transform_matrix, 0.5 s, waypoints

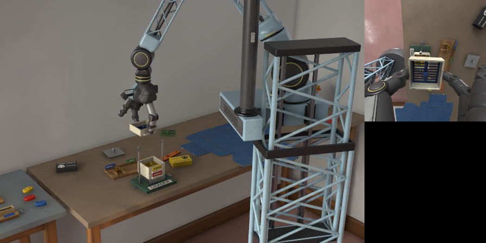R 261 517 259, 0 2 -100, 91 42 1, 74, tips 0 -49 176, 30 123 158, 0 49 179, -30 123 159. Base. Camera -1707 788 1078, 90 -20 -38, -21 -98 0
matrix: -0.418 0.909 0.004 0.261 0.909 0.418 0.015 0.517 0.012 0.010 -1.000 0.259; gripper: 0.074; thumb: 0.000 -0.049 0.176; index: 0.030 0.123 0.158; middle: 0.000 0.049 0.179; ring: -0.030 0.123 0.159
base: 0.000 0.000 0.000

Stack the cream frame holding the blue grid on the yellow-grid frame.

matrix: -0.431 0.902 0.002 0.253 0.902 0.431 0.007 0.493 0.005 0.005 -1.000 0.171; gripper: 0.060; thumb: 0.000 -0.036 0.175; index: 0.030 0.126 0.156; middle: 0.000 0.032 0.176; ring: -0.030 0.126 0.156
base: 0.000 0.000 -0.001
